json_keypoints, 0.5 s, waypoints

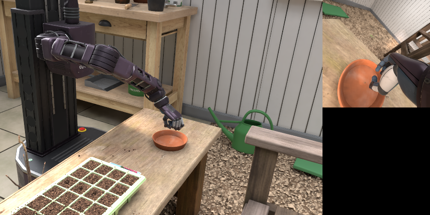R 556 13 64, 0 0 -100, 100 7 0, 6, tips 14 26 90, 15 53 92, 5 36 62, -8 34 55, -18 33 50. Camera 1025 -1095 675, -40 83 -39, 89 45 6
{"arm": {"points": [555.8, 13.3, 184.3, 543.0, 11.9, 64.3, 569.1, 13.9, 64.3], "thumb": [14.4, 25.9, 90.2], "index": [15.1, 53.0, 91.8], "middle": [5.2, 36.5, 62.1], "ring": [-8.3, 33.7, 55.3], "little": [-18.2, 32.6, 50.0]}}

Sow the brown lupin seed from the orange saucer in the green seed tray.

{"arm": {"points": [555.8, 14.2, 172.6, 542.7, 12.8, 52.6, 569.1, 14.8, 52.6], "thumb": [15.0, 25.6, 90.2], "index": [15.0, 53.2, 91.8], "middle": [4.5, 36.4, 62.0], "ring": [-9.1, 33.8, 55.1], "little": [-18.1, 32.7, 50.1]}}
